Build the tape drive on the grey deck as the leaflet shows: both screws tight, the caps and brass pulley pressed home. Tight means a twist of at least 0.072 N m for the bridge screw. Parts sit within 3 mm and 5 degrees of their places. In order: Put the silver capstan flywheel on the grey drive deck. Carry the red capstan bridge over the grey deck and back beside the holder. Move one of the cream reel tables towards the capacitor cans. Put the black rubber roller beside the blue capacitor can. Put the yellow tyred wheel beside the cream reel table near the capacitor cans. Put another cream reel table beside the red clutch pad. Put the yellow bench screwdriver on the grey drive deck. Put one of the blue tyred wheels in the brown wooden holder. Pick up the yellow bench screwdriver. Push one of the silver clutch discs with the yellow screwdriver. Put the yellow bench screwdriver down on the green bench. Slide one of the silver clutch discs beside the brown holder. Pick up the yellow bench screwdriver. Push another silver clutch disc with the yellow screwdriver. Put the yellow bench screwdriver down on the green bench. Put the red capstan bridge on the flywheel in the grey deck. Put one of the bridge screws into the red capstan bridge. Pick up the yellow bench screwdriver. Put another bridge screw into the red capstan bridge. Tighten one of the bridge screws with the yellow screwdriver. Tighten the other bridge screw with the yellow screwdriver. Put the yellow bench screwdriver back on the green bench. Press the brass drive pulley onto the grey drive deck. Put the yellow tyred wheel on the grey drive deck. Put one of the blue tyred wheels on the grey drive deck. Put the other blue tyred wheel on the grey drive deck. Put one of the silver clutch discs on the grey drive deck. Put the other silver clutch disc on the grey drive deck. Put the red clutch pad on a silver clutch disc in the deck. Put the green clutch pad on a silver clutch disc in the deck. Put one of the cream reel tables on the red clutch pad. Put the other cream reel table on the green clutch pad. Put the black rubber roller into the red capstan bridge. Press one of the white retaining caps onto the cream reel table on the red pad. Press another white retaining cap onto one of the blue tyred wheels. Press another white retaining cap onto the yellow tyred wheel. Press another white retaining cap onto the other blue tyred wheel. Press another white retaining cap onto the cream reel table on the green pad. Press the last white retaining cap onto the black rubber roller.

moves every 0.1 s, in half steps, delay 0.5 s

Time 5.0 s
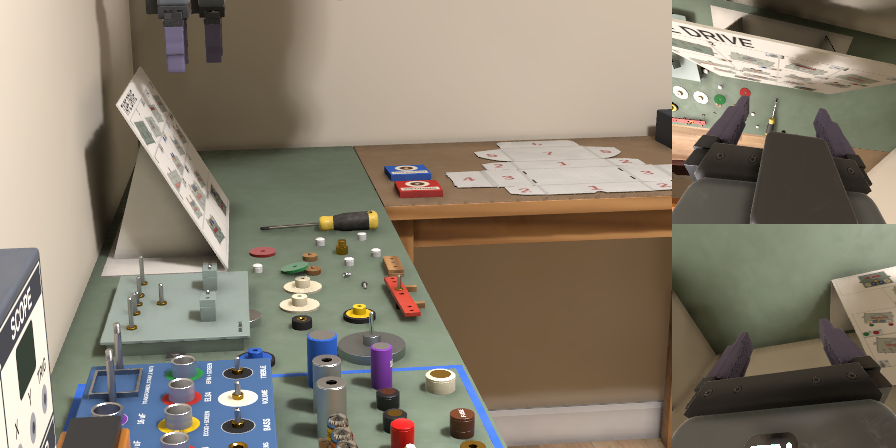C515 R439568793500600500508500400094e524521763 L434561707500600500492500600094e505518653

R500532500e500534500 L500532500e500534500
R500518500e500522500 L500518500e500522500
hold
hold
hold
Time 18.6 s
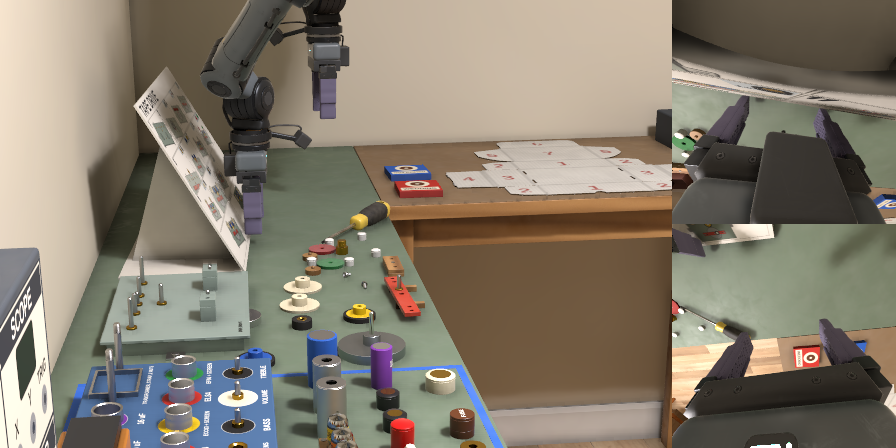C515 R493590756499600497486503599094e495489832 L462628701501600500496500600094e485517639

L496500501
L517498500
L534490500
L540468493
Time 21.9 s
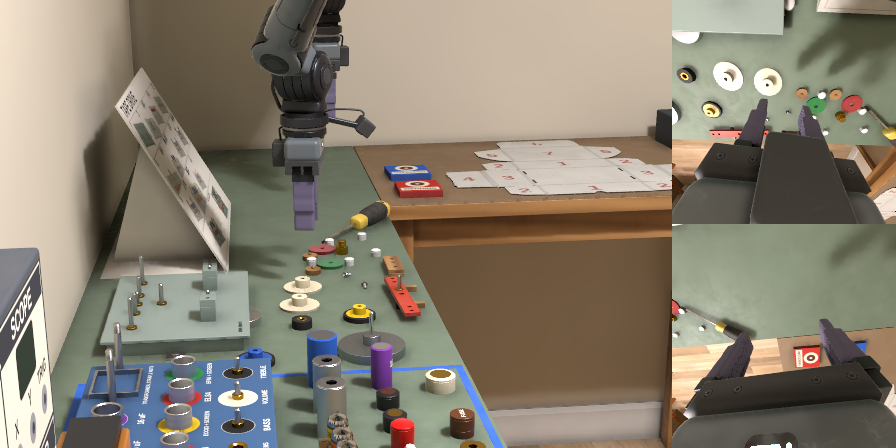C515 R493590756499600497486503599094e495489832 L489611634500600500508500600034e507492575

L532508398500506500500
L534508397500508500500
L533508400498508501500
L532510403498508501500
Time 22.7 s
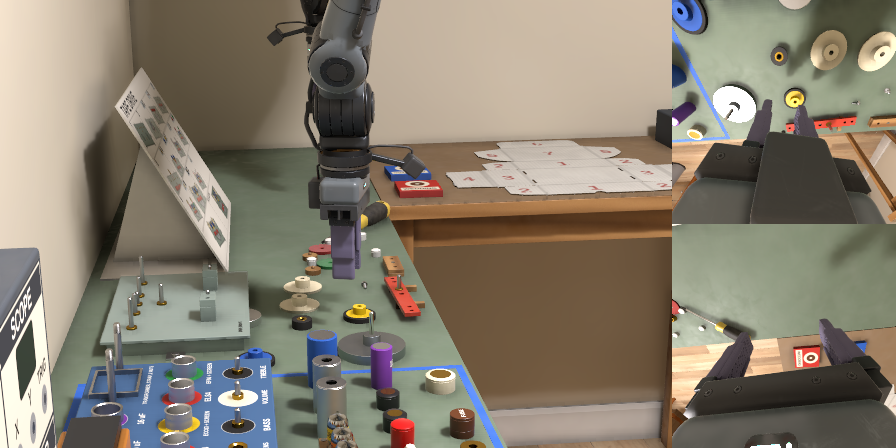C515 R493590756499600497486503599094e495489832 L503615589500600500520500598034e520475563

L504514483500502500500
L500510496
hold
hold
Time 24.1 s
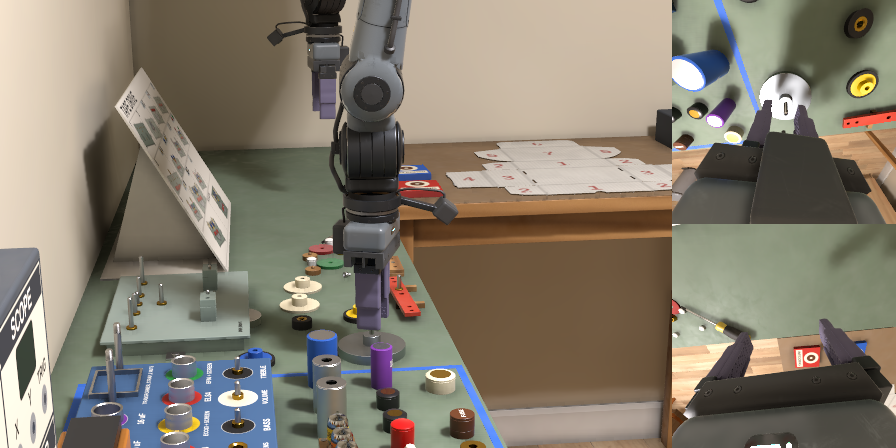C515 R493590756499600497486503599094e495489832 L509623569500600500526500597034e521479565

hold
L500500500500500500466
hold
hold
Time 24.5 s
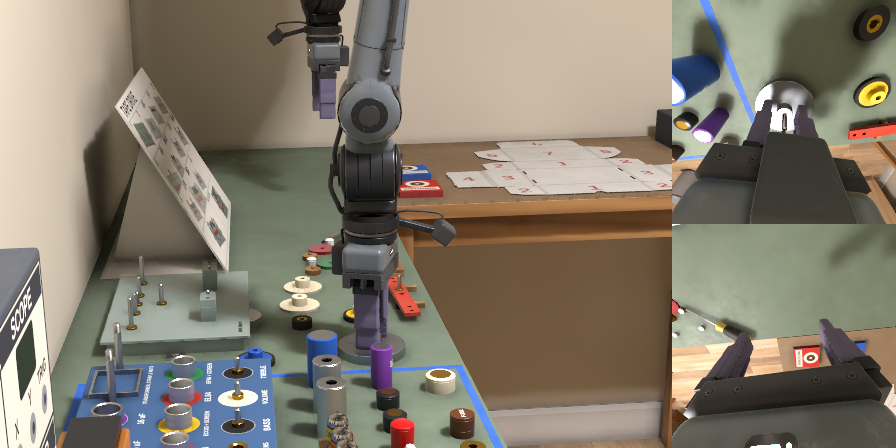C515 R493590756499600497486503599094e495489832 L509629569500600500526500597034e519484567

hold
hold
hold
hold
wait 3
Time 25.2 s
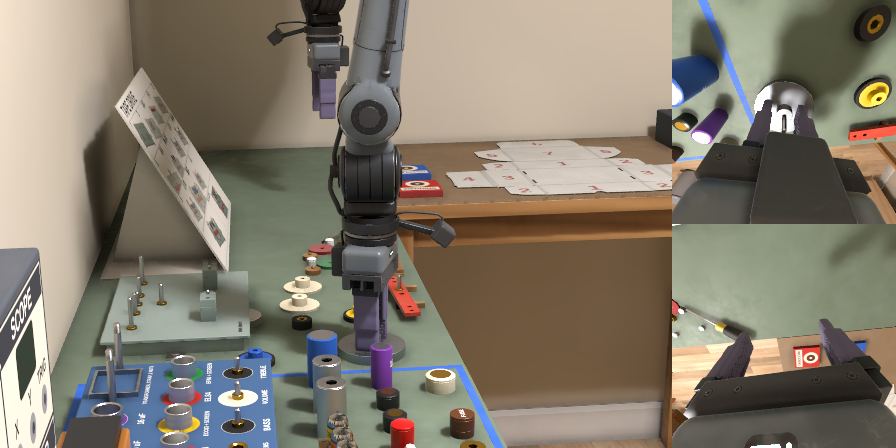C515 R493590756499600497486503599094e495489832 L509629569500600500526500597034e519484568

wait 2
L500468500
L494438502
L472424511
L447424531
L426450547
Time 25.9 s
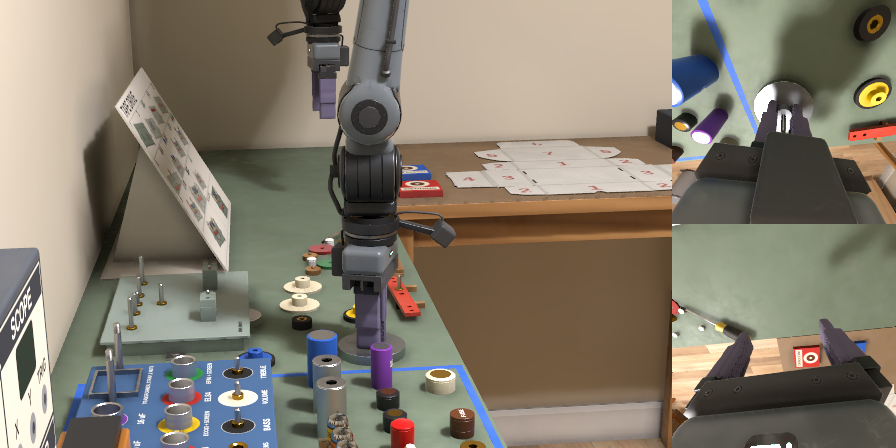C515 R493590756499600497486503599094e495489832 L509629569500600500526500597021e519484568

L415480553
L409494558
L406494557e449526517
L408494556e450530521
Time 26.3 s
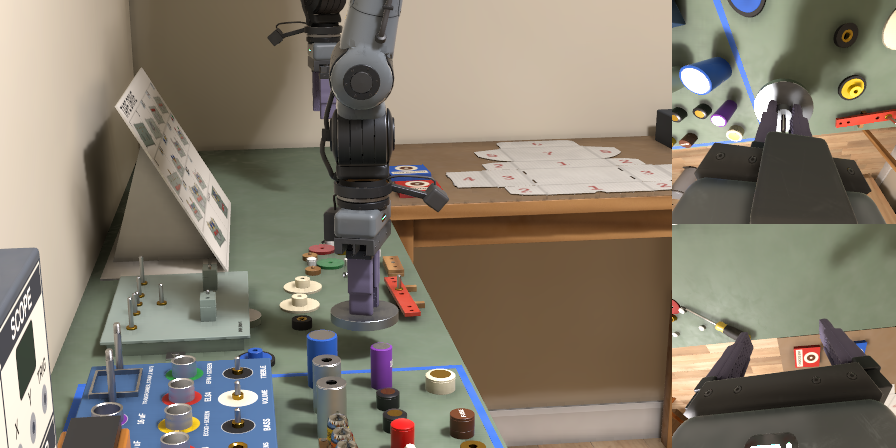C515 R493590756499600497486503599094e495489832 L503614573500600500526500597021e521472562

L407496554e452532525
L412496555e447530529
L413494552e447528531
L427496545e453524528
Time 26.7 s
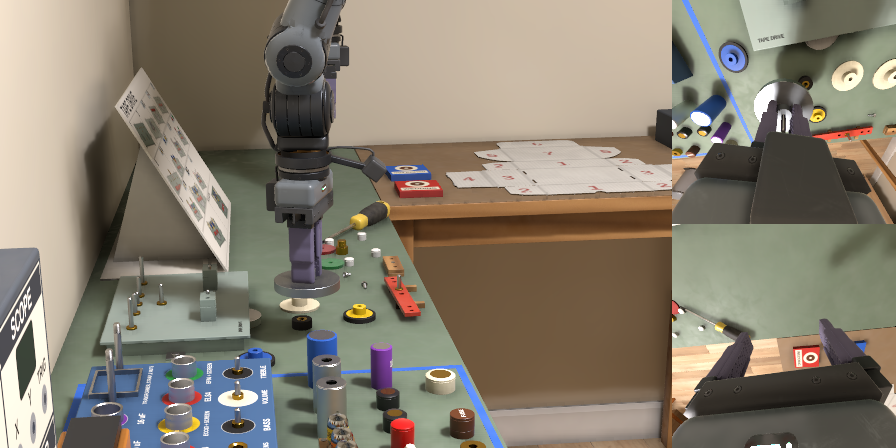C515 R493590756499600497486503599094e495489832 L484612585500600500526500597021e513475564

L447500535
L469506520
L486510508
L497508499
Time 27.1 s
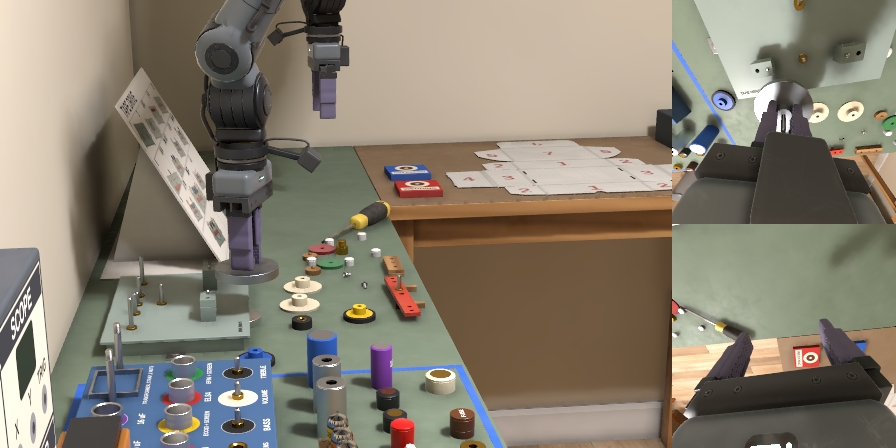C515 R493590756499600497486503599094e495489832 L464611598500600500526500597021e502482570

L500502500
hold
hold
hold
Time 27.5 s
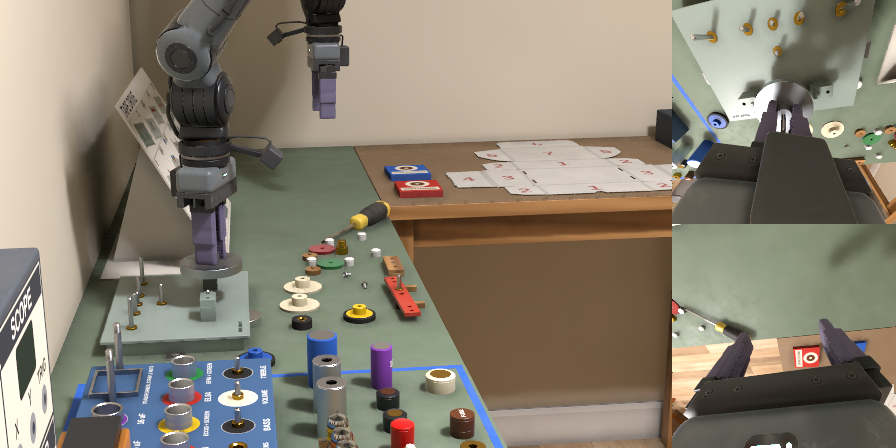C515 R493590757499600497486503599094e495489832 L456613603500600500526500597021e496486575

hold
hold
hold
L497496499
hold
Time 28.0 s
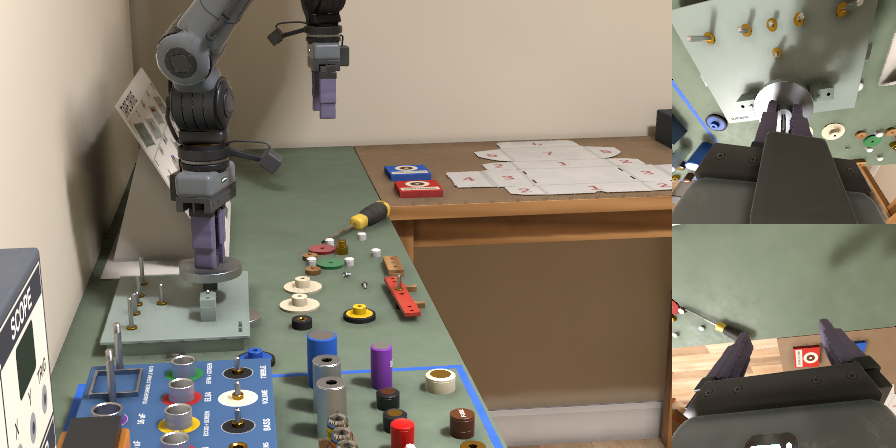C515 R493590756499600497486503599094e495489832 L456613603500600500526500597021e496486575

hold
L499498498
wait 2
L496496500
L494498500
L496504500
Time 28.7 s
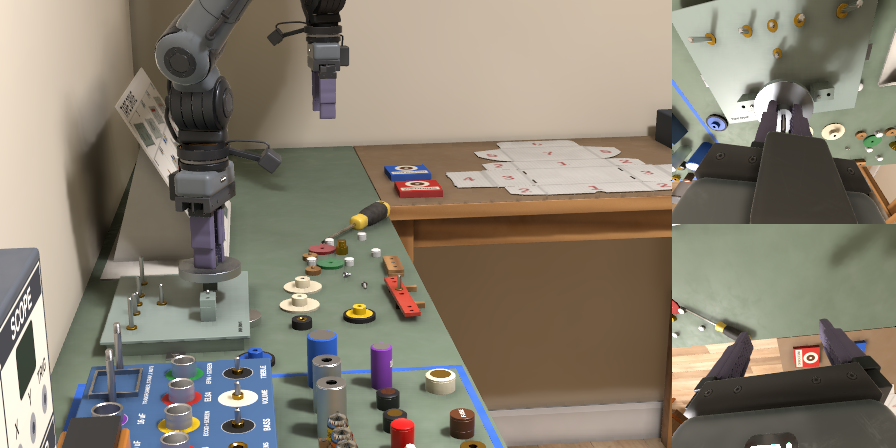C515 R493590756499600497486503599094e495489832 L456613603500600500526500597021e496486575

L499508498
L501508497
L499508498
L498508501
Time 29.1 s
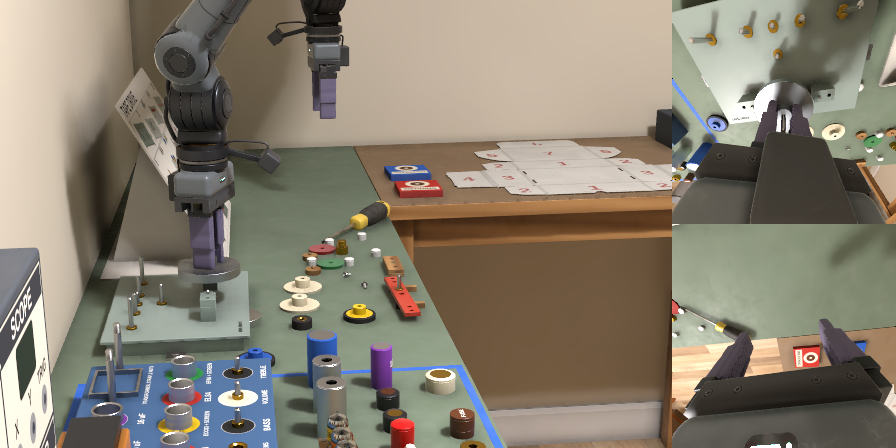C515 R493590756499600497486503599094e495489832 L455613603500600500526500597021e495486575

L498508501
L500508500
L500508500
L500508500
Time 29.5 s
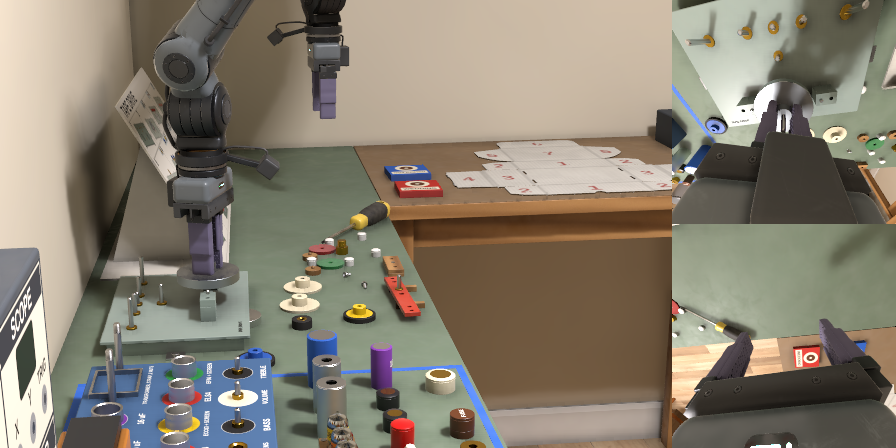C515 R493590756499600497486503599094e495489832 L455616602500600500526500597021e495488577

L499508498
L500508500
L500508500
L499508498
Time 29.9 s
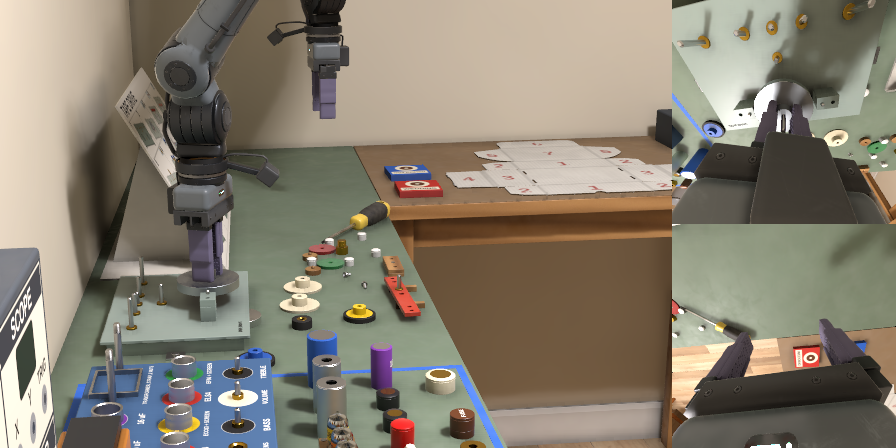C515 R493590756499600497486503599094e495489832 L455618603500600500526500597021e494489578

L499508498
L499508496
hold
hold
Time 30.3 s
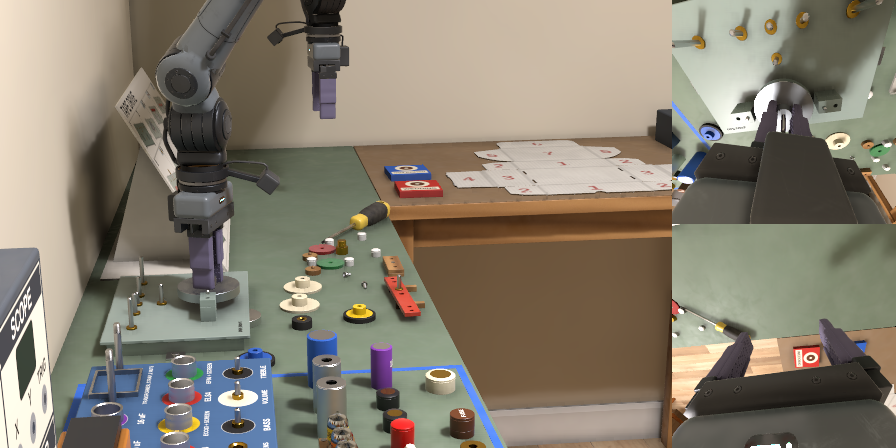C515 R493590756499600497486503599094e495489832 L455621603500600500526500597021e494491580

hold
L499500496498500501510
L499500496498500501509
hold
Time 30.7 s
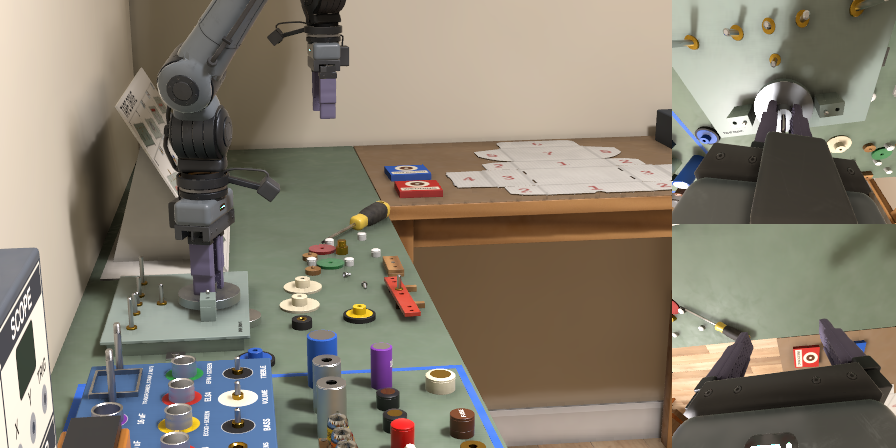C515 R493590757499600497486503599094e495489832 L455623603500600500526500597021e494492581

hold
L500494500
L504470500501500504500
L509452496505502513530
L527468492511504534500
L543492490516508554500e613476449
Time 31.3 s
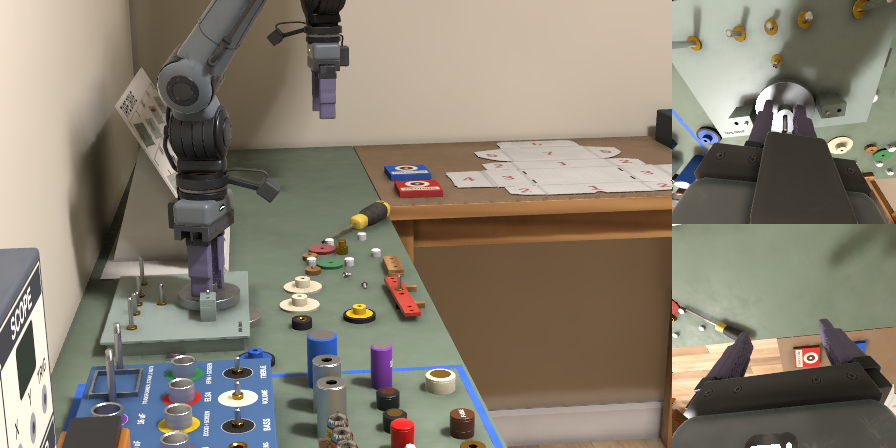C515 R493590756499600497486503599094e495489832 L455623602500600500526500597030e494492581

L553502488520508563500e624496471
L549502484520508565500e602512494
L549500482521510567500
L550498485524510568500
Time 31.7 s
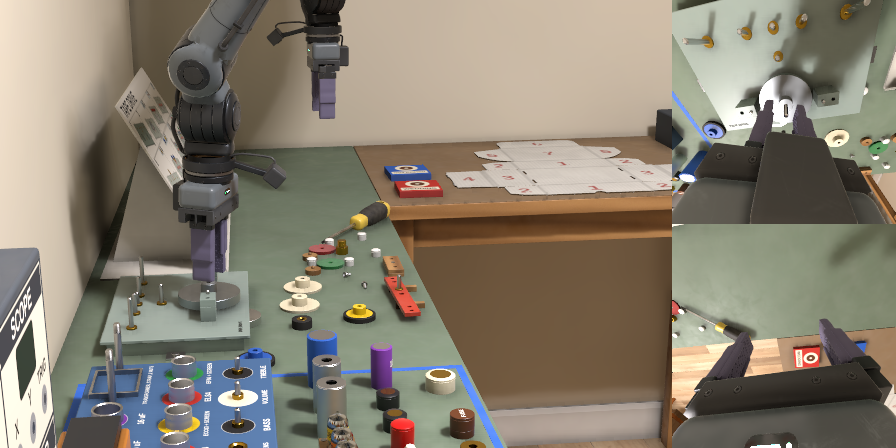C515 R492590756499600497486503599094e495489832 L457616602487599504527500596036e503486572

L550498490523508560500
L545496494520508552500
L534498494516508543500e559590600
L528502494512506532500e546586611
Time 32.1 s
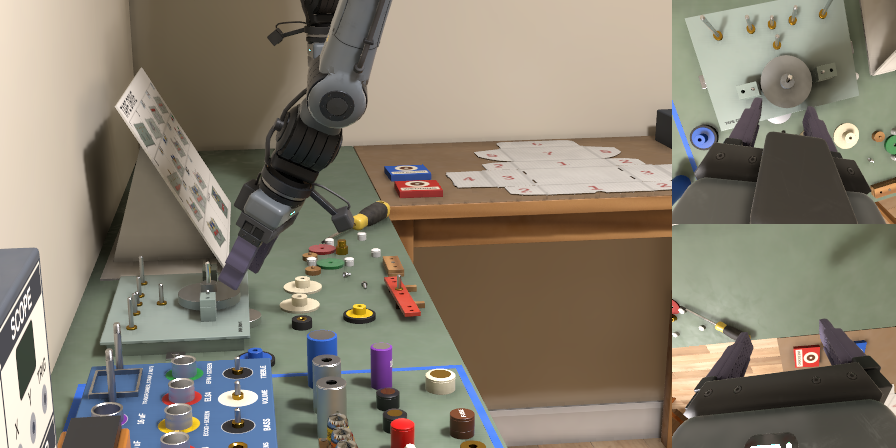C515 R493590756499600497486503599094e495489832 L468616598444580521534499594060e525488570

L529508493508502522500e518578615
L521514499505502513500e495558594
L511516502502500506500e484534559
L502508499e487516528
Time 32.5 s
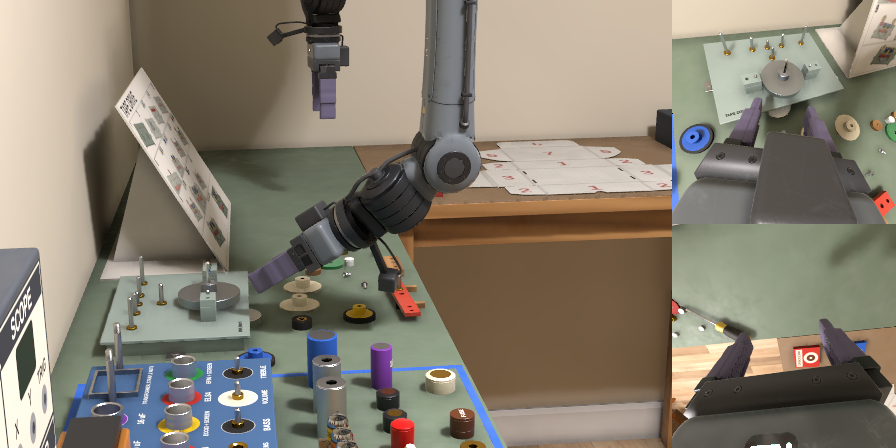C515 R493590756499600497486503599094e495489832 L476615596420549535540499592060e537506586

L500504500
hold
hold
hold
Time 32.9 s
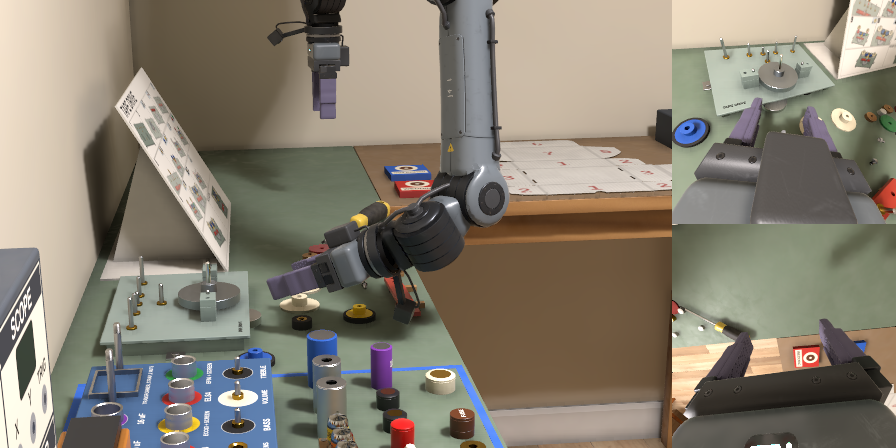C515 R493590757499600497486503599094e495489832 L481617595416538539542500591060e539517603

hold
L493482503500494500500e523476459
L485464510500486500500e539450421
L479470523500468500500
L465486539502450499500
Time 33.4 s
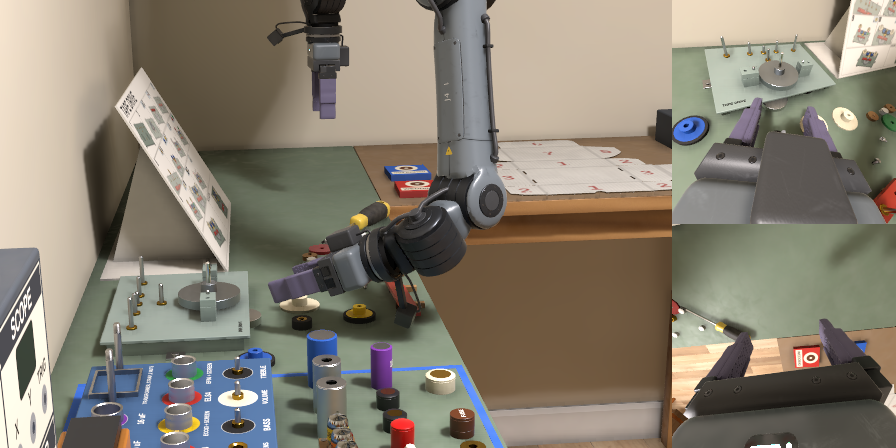C515 R493590756499600497486503599094e495489832 L481618595416538538541500591060e538519607

L461496549503448501500
L467500536500454500500
L476514522500468500500
L484526515500480500500
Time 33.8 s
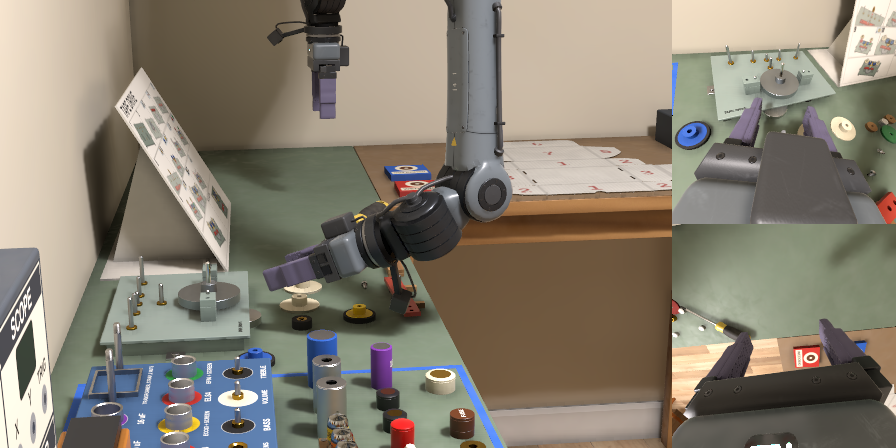C515 R493590756499600497486503599094e495489832 L478613597411538527529501596060e543512595

L493526509500490500500
L498518501
L499508498
L499504498
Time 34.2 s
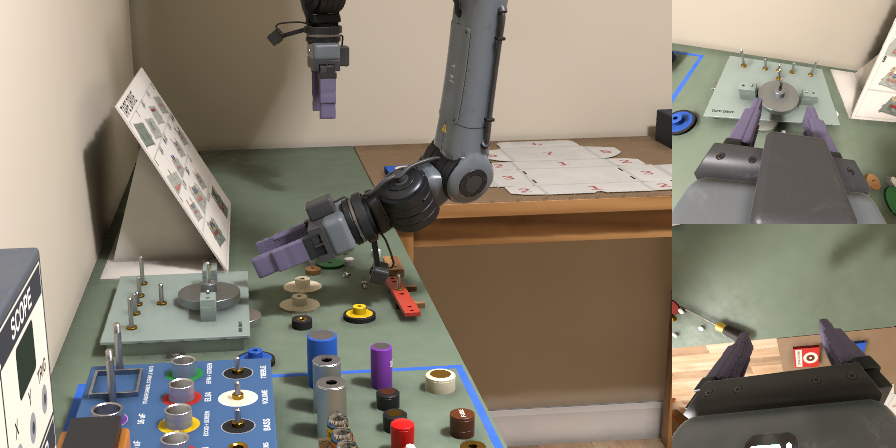C515 R493590756499600497486503599094e495489832 L470614606407538496496500600060e546514600

hold
hold
hold
L503478503499508498500
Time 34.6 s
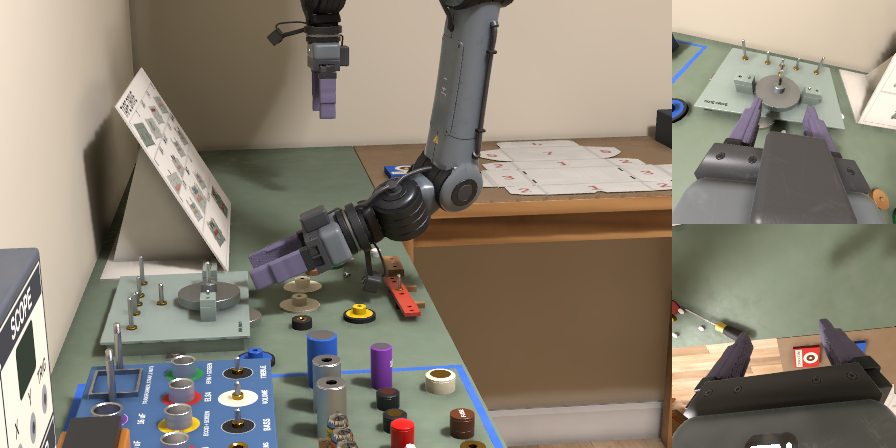C515 R493590756499600497486503599094e495489832 L470618607408538492491500600060e544518607

L509460507500518496500
L520472507499534492500
L528492517498550488462
L532500522499558485500
L535500519496558484500e460454434
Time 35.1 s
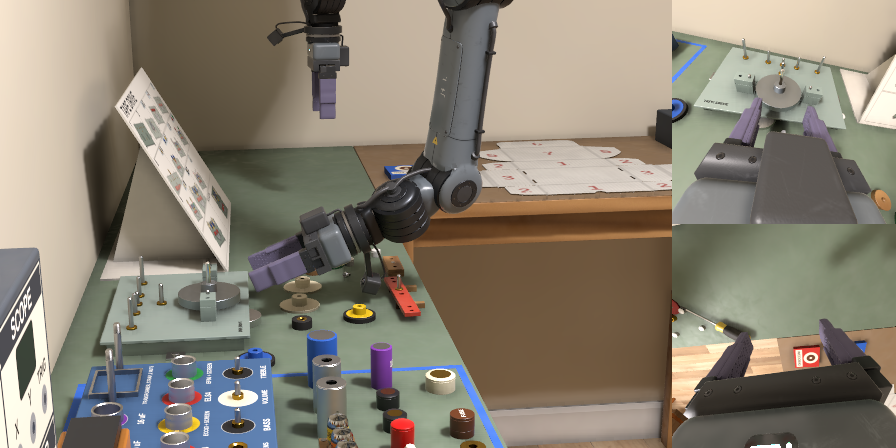C515 R493590757499600497486503599094e495489832 L469618607408538493492500600060e545517604

L537500518494558485500
L537500518493558488500
L539500517491560488500
L538502516491560486500
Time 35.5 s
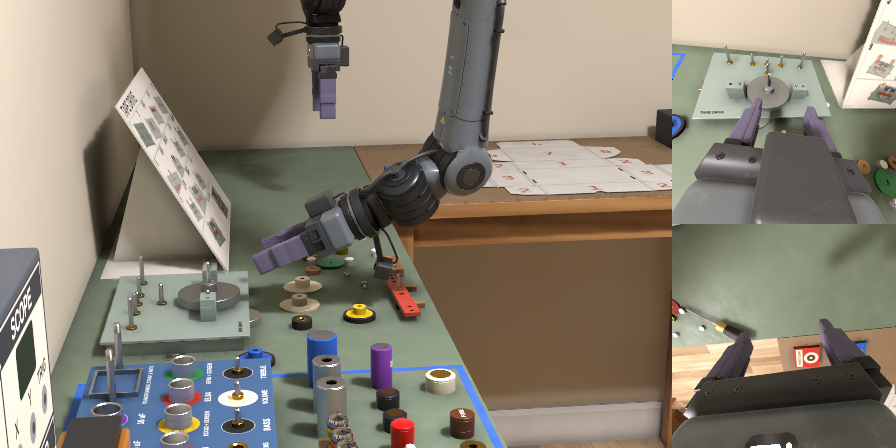C515 R493590756499600497486503599094e495489832 L473613609411543514516500599060e545509591

L537500512489558489500
L539500513488558492500
L541500512486558492500
L540500509486558492500
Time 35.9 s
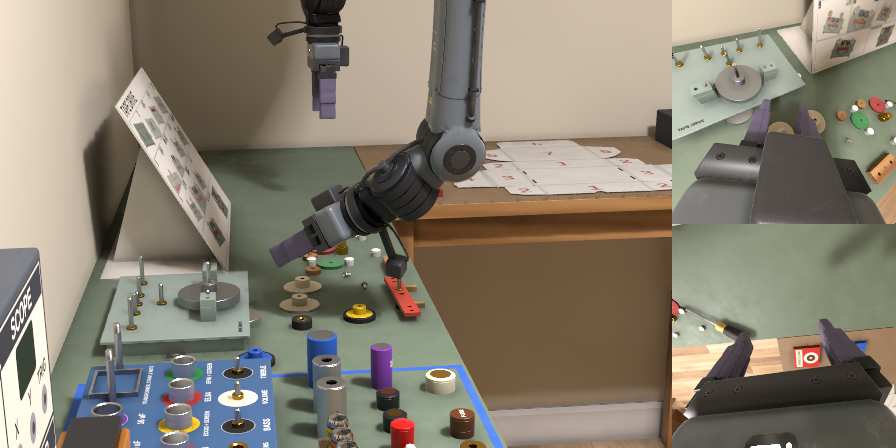C515 R493590756499600497486503599094e495489832 L483613614434555551561501579024e533497576

L539500507485560495500
L539500507486560497500
L539500507485558499500
L536500506485558499500e445484501
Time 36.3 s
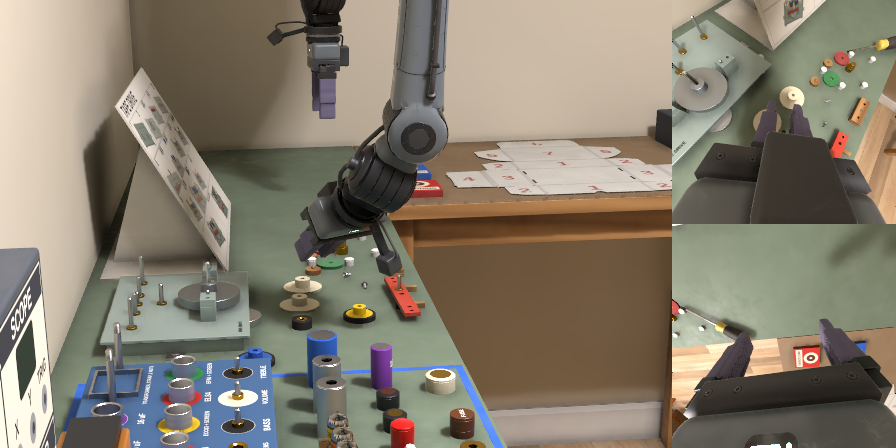C515 R493590756499600497486503599094e495489832 L492613617465564568589500545022e523489570

L536500504485558501500e445488506
L533500503486560503500
L537502501485560506500
L535500502486558508500e475500507
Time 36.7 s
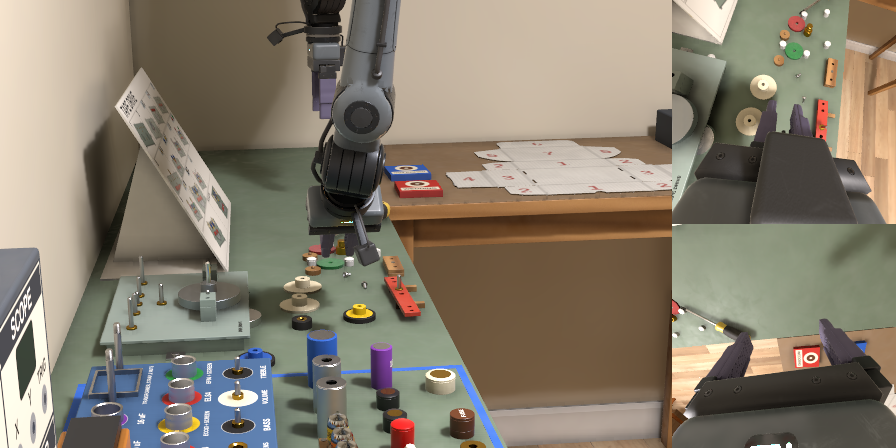C515 R493590756499600497486503599094e495489832 L500613618494571570600500508022e515484568

L533500503488556507500e481502507
L530500501488556509500e486506508
L530500499489556511500e490506508
L530498499491554510500e498510507
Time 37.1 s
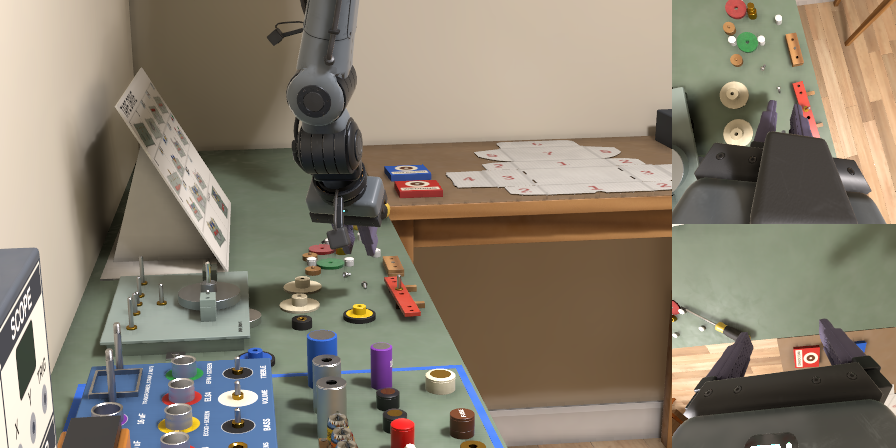C515 R493590756499600497486503599094e495489832 L509613619524580555591500459022e502481570

L524500502493548511500
L520502501495538508500
L511506500498522505500
L503512501499510503500
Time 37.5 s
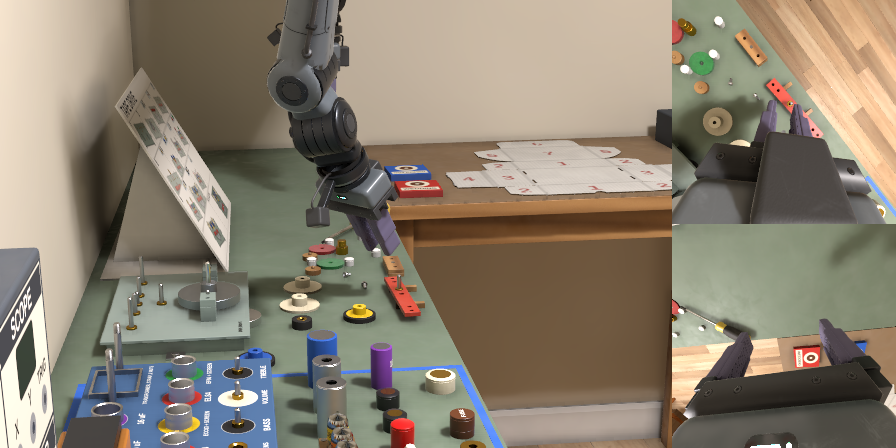C515 R493590756499600497486503599094e495489832 L516613619538587533565500424022e499482571

L502510499
hold
hold
hold
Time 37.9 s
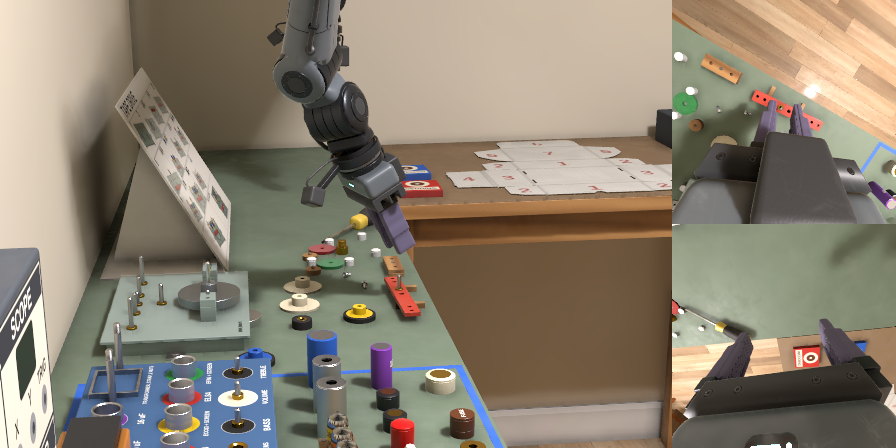C515 R493590756499600497486503599094e495489832 L522613619540590516537500407022e498484573

hold
L501514502
L501528502
L501532504
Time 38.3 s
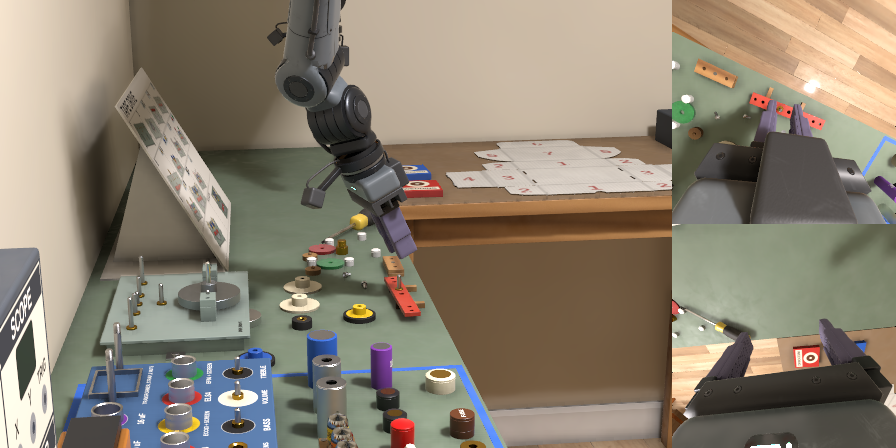C515 R493590756499600497486503599094e495489832 L522614619540591514534500406022e498485573

L501532502
L500526500
L500520500
L500512500
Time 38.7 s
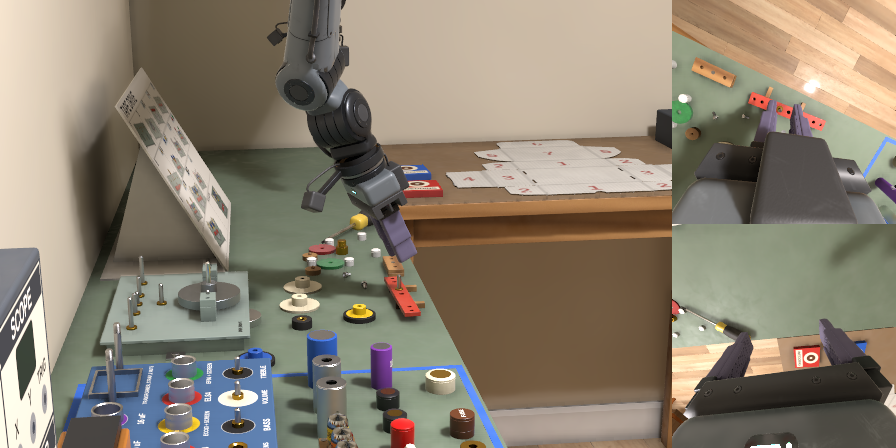C515 R493590756499600497486503599094e495489832 L522617619540591514535500406022e497487575

hold
hold
L500500500500498500478
L500500500
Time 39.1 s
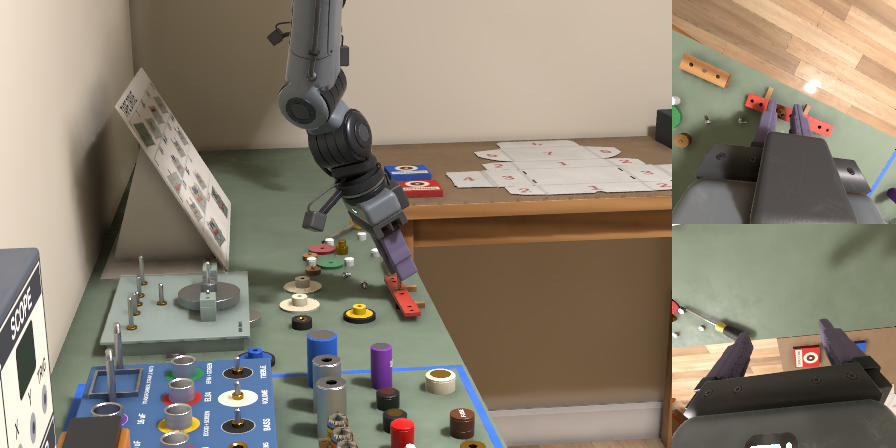C515 R493590756499600497486503599094e495489832 L522623619540591514535500406022e497491578

hold
hold
hold
hold
hold
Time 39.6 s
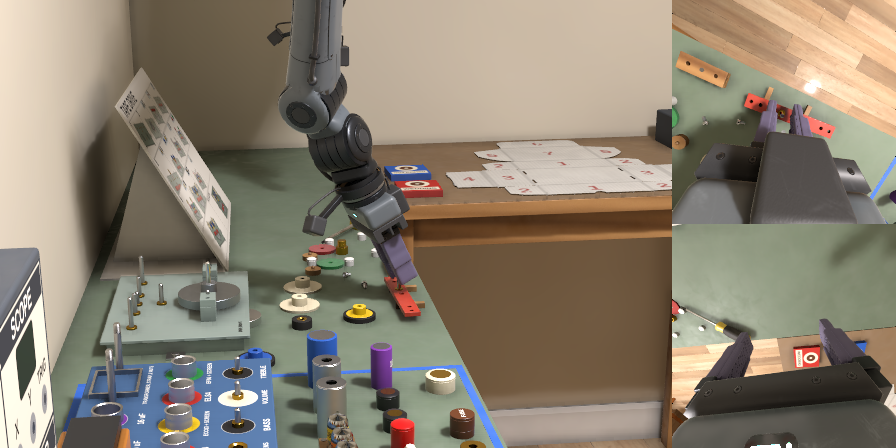C515 R493590756499600497486503599094e495489832 L522624619540591515535500406022e497492579

hold
L495470498500498500500
L487444494500490500500
L464448484500470500500
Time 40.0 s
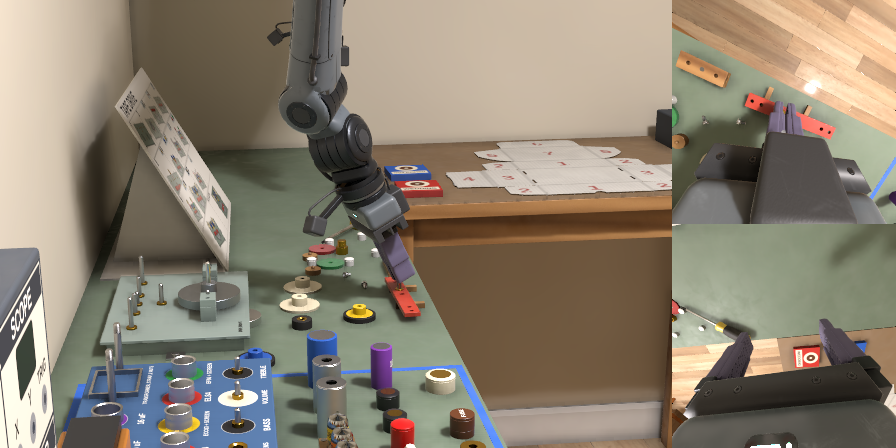C515 R493590756499600497486503599094e495489832 L522624619540591515535500406005e497492579

L443468479502450499500
L433482476502440499500
L430488473502438499500
L428490474501440502500
L426490472501440502500
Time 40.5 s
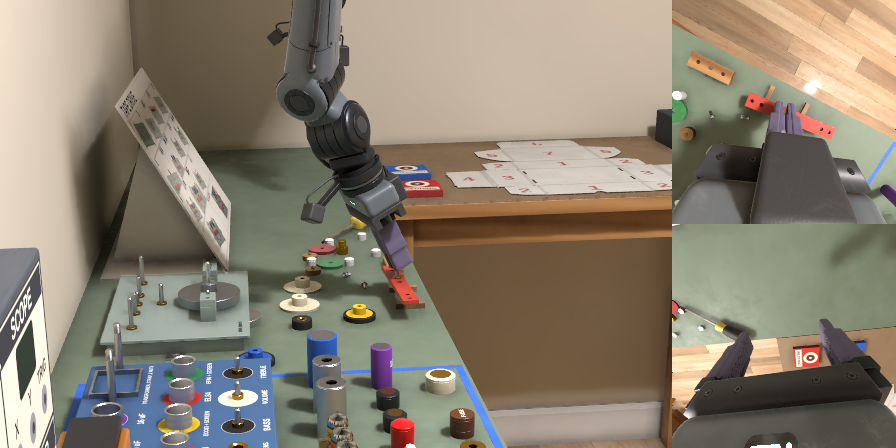C515 R493590756499600497486503599094e495489832 L521618619539591516538500408005e498487575

L425488471501438502500
L427488470500438500500e513484489
L427490470500438500500
L424490469501440502500
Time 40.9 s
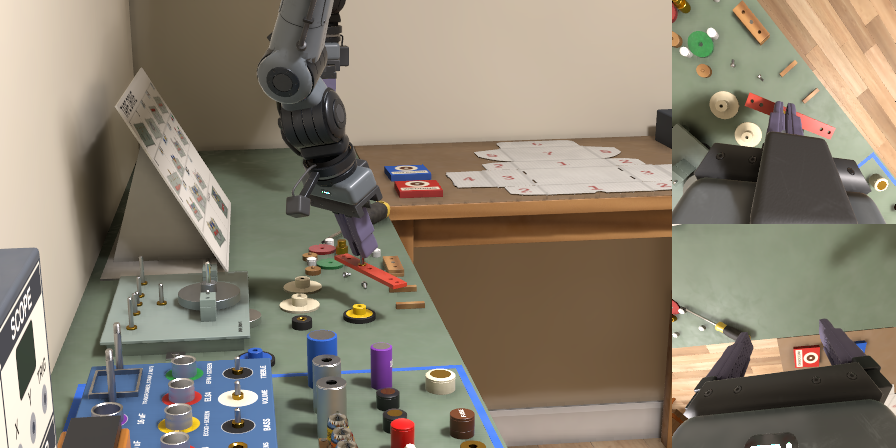C515 R493590756499600497486503599094e495489832 L505612613527590533577500436005e505479568

L428490467501440502500
L428490467500438500500
L425488466498438501500
L425488464499438503500
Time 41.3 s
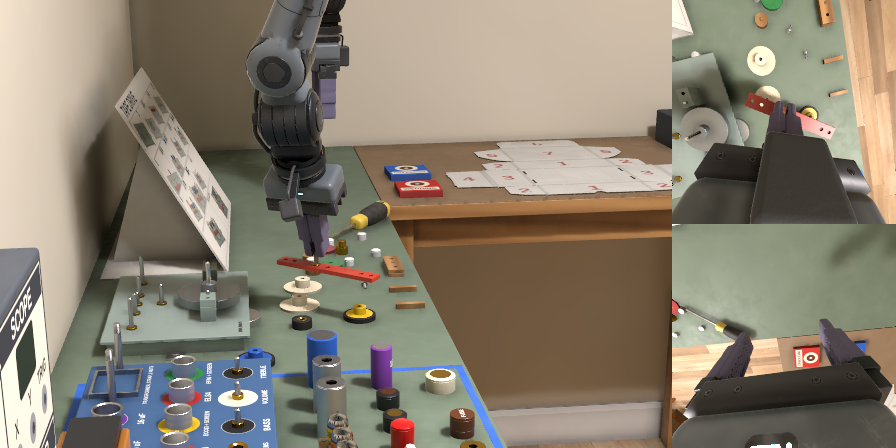C515 R493590756499600497486503599094e495489832 L490610607511590541596501473005e508476566

L427490465501440502500
L429490465500440500500
L429488465500438500500
L428488463498438501500
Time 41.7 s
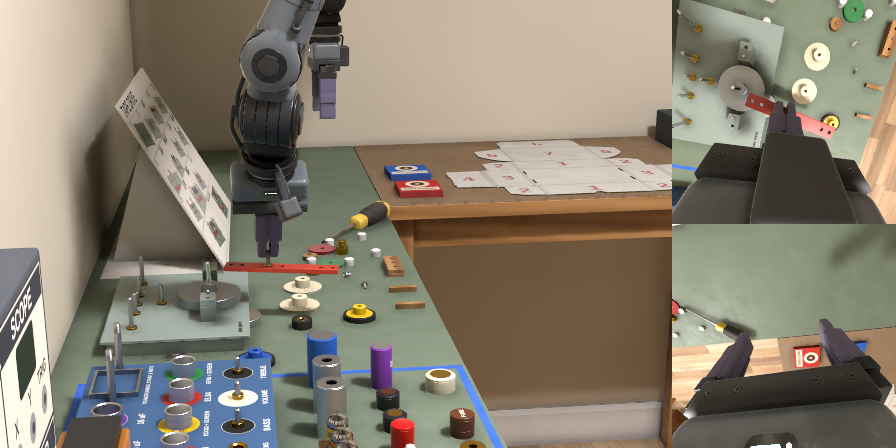C515 R493590756499600497486503599094e495489832 L471608599488590541596501526005e512475564

L430490462498440501500e487506505
L428490463500438500500e481508507
L428488461500438500500
L432488461498438501500
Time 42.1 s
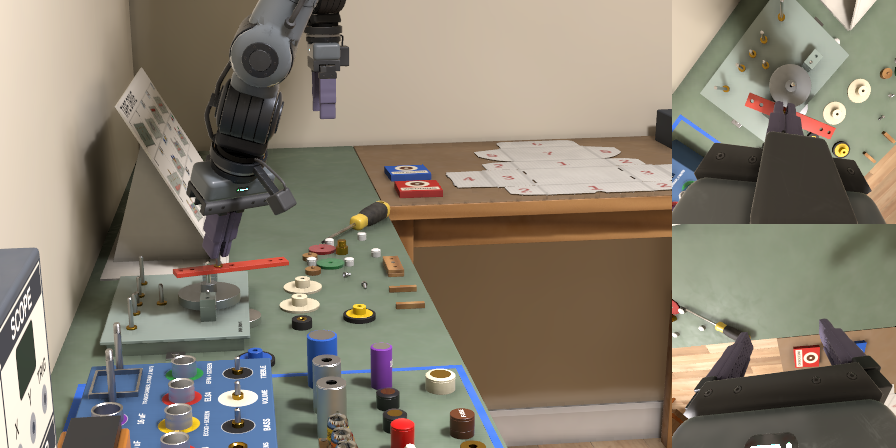C515 R493590756499600497486503599094e495489832 L455605591470590530574502567005e513476564

L434490461498438501500
L435494463500440500500
L440510467500448500500
L452530473498456501500
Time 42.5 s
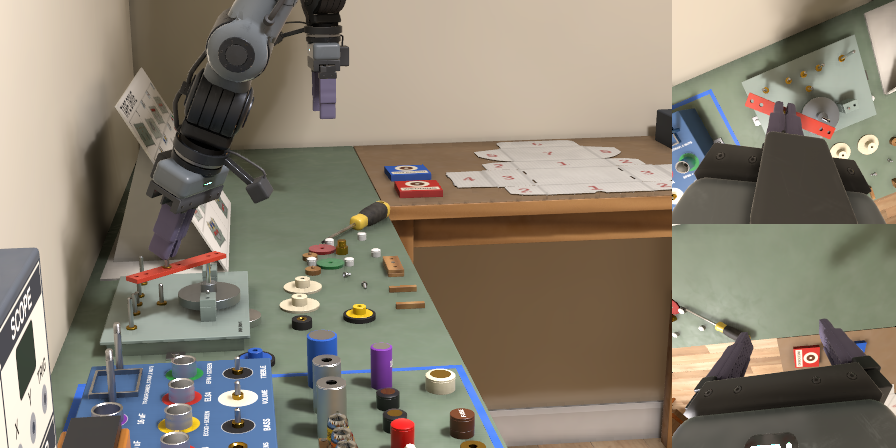C515 R493590756499600497486503599094e495489832 L439603583459590513534502594005e509478566

L470548483498472501500
L488554492500486500500
L499544496
L500526500
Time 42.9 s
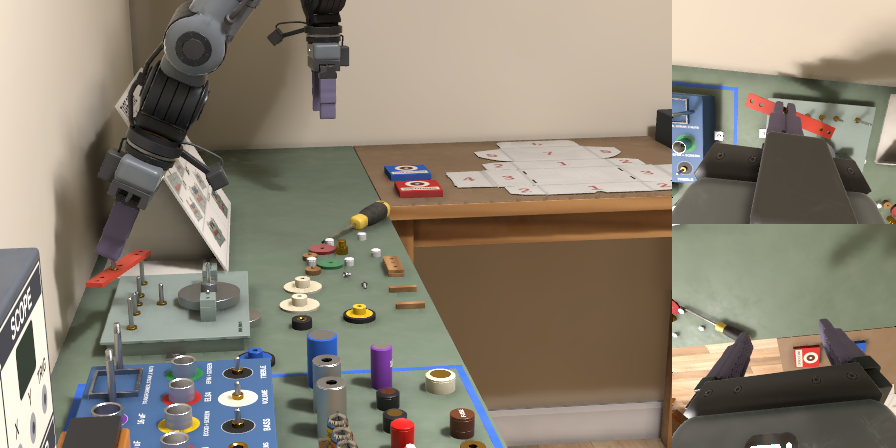C515 R493590756499600497486503599094e495489832 L426601575458590495494503600005e505482569

L500512500
hold
hold
hold
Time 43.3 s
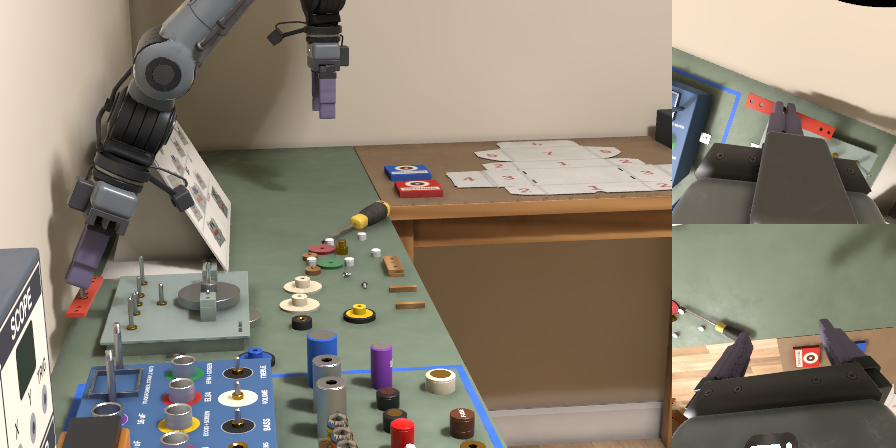C515 R493590756499600497486503599094e495489832 L418612571460590485470503595005e497493579

hold
L501512502
L501522502e486510518
L501524502499498498500
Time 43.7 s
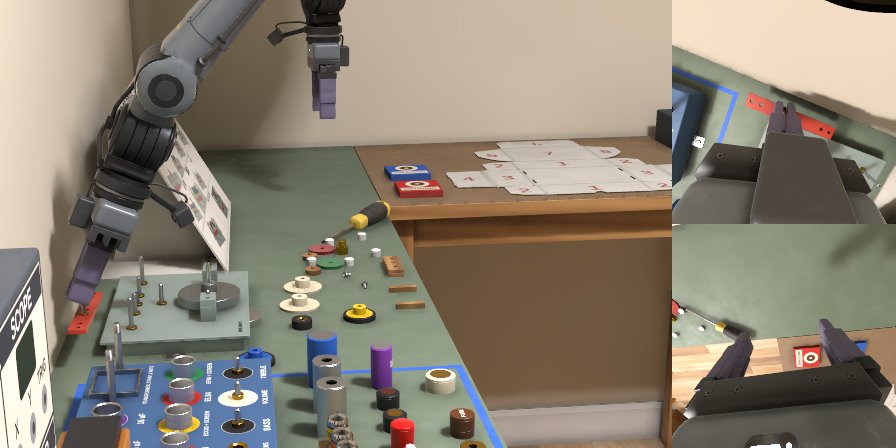C515 R493590756499600497486503599094e495489832 L418614571460590485470503595005e496494581

L500520500
L502520499
L502518499
L500516500
L500514500500498500500
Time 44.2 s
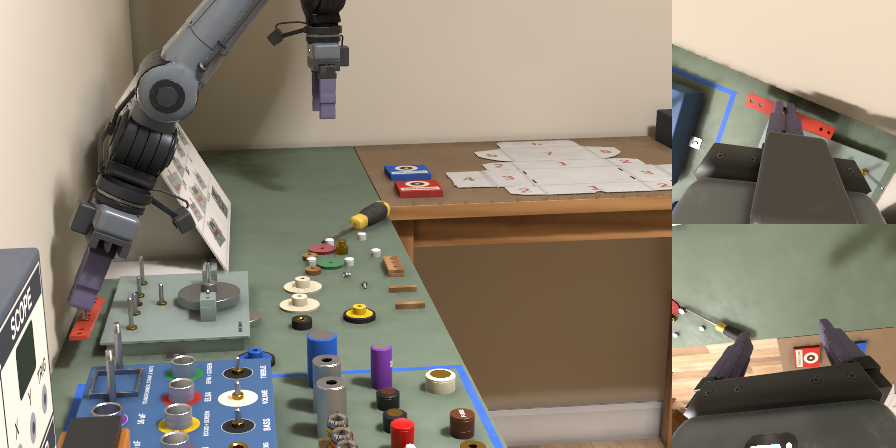C515 R493590757499600497486503599094e495489832 L418617571460590485470503595005e494496584

L500512500
L501510502
L500508500
L500506500
